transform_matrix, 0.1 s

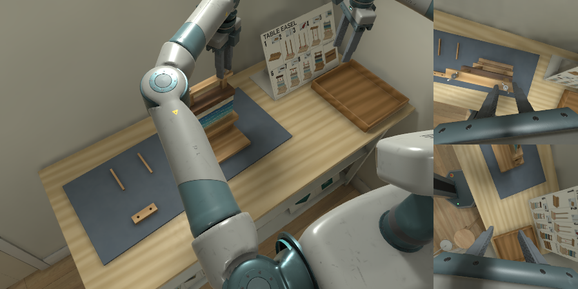R 633 -365 390, 0 0 -100, 97 -25 -1, 69. L 738 11 346, 1 -2 -100, 59 -80 2, 38. Base. Camera 11 326 1061, 53 -21 -82, -37 -93 -1
right matrix: 0.254 0.967 -0.005 0.633 0.967 -0.254 0.002 -0.365 0.000 -0.005 -1.000 0.390; gripper: 0.069
left matrix: 0.805 0.593 0.006 0.738 0.593 -0.805 -0.016 0.011 -0.004 0.017 -1.000 0.346; gripper: 0.038
base: 0.000 0.000 0.000

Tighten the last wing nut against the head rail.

right matrix: 0.254 0.967 -0.005 0.633 0.967 -0.254 0.002 -0.365 0.001 -0.005 -1.000 0.390
left matrix: 0.805 0.593 0.007 0.733 0.593 -0.805 -0.016 0.014 -0.004 0.017 -1.000 0.373
